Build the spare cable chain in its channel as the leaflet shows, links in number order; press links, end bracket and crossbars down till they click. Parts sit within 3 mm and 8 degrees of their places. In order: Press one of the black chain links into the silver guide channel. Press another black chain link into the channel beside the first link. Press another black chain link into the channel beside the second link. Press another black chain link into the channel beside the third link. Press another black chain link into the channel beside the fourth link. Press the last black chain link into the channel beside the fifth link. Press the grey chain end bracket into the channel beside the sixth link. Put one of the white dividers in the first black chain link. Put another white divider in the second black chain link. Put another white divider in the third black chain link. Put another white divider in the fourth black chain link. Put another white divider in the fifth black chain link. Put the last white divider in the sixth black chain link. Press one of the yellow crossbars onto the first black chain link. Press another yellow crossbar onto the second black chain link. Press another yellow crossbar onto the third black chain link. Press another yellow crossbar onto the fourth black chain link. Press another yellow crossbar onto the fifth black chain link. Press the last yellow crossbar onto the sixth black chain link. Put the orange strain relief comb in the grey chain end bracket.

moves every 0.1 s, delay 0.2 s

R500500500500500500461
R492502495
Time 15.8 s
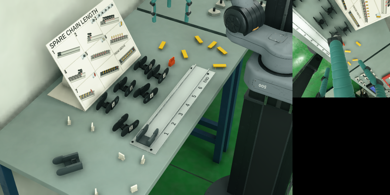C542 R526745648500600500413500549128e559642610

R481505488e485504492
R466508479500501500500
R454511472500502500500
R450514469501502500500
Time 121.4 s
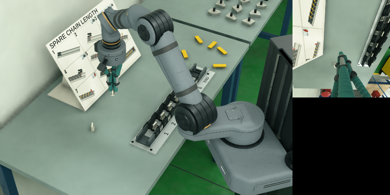C542 R475785590499600500593501537005e510691548

R556502521499510499500
R555503521499510499500
R555504521500509499500
R555505521500509499500
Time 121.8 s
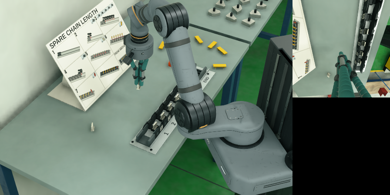C542 R499786599499600499597501522005e522686551

R554506521500509499500
R554508521500508499500
R552513520500507499500
R549520518500506499500
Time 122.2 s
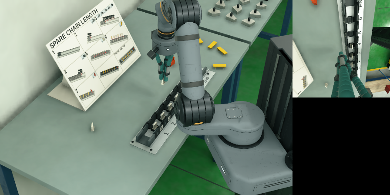C542 R523788608499600499600501509005e532685558

R536524514500505499500
R516525507e506515512
R503520502e500513505
R499511499e499506501
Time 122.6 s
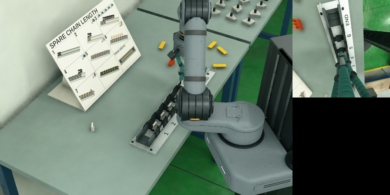C542 R541797616499600498600501500005e541689568

R499504499e499501499
R500501500e500499500
hold
hold
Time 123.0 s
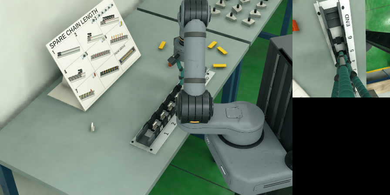C542 R541802615500600499600500501005e541692569

hold
R499503499
R499506498500500501500
R500508499
R502508501
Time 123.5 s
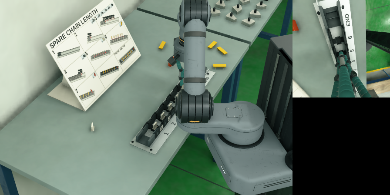C542 R541803615500600499600500501005e541692569

R501506501
R500504501
R500503500
R500504500
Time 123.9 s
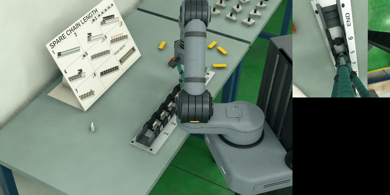C542 R541805615499600499600501500005e542694571

R500503500
R500502500
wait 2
R500502500500500500510
R500502500500500500505
